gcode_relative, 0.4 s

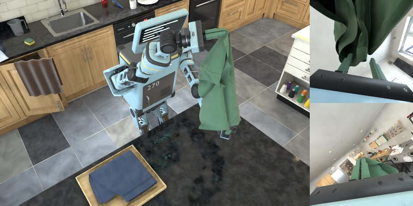R 589 -57 1748, 63 75 20, 73 -48 -49, 3. L 682 0 1264, 37 -37 85, 46 -72 -51, 52. Base. Camera 1164 -764 2229, -60 40 -69, 59 81 -4

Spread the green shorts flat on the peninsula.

T1 G91 G1 X0.0 Y0.0 Z0.0 A0.0 B0.0 C0.0 S1.5
T2 G91 G1 X0.2 Y-0.4 Z-0.4 A0.0 B0.0 C0.0 S0.3
